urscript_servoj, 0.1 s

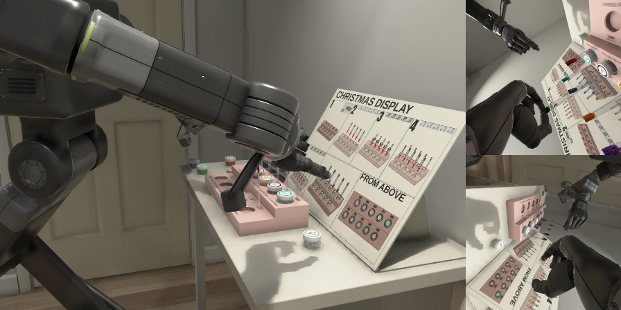R joints 98 59 -120 86 -5 46 7, 534 -218 177, 71 50 -50, -58 81 0, 25, tips 15 19 125, 15 75 126, 6 43 74, -10 40 66, -21 39 59. L joints 39 26 -71 129 -30 -74 -16, 455 29 219, 93 34 -16, -36 93 -5, 0, tips 19 -36 106, 19 -56 108, 7 -44 63, -10 -43 56, -22 -42 51. Torso joints 303. Base. Camera 488 -840 367, -13 96 -26, 99 13 0
servoj([1.7138, 1.0280, -2.0954, 1.5062, -0.0896, 0.8081, 0.1286]) # right
rq_move(188) # right
set_thumb([0.015, 0.019, 0.125]) # right
set_index([0.015, 0.075, 0.126]) # right
set_middle([0.006, 0.043, 0.074]) # right
set_ring([-0.010, 0.040, 0.066]) # right
set_little([-0.021, 0.039, 0.059]) # right
servoj([0.6835, 0.4504, -1.2358, 2.2581, -0.5305, -1.2864, -0.2713]) # left
rq_move(255) # left
set_thumb([0.019, -0.036, 0.106]) # left
set_index([0.019, -0.056, 0.108]) # left
set_middle([0.007, -0.044, 0.063]) # left
set_ring([-0.010, -0.043, 0.056]) # left
set_little([-0.022, -0.042, 0.051]) # left
set_torso([0.303])
set_base([0.000, 0.000, 0.0000])

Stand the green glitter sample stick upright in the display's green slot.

servoj([1.7130, 1.0271, -2.0951, 1.5063, -0.0892, 0.8073, 0.1280]) # right
rq_move(187) # right
set_middle([0.006, 0.044, 0.075]) # right
servoj([0.6001, 0.4281, -1.3606, 2.1638, -0.8268, -1.2370, -0.1865]) # left
rq_move(254) # left
set_thumb([0.019, -0.042, 0.104]) # left
set_index([0.019, -0.050, 0.105]) # left
set_middle([0.007, -0.045, 0.063]) # left
set_ring([-0.010, -0.043, 0.055]) # left
set_little([-0.021, -0.041, 0.051]) # left
set_base([0.000, 0.000, -0.0001])
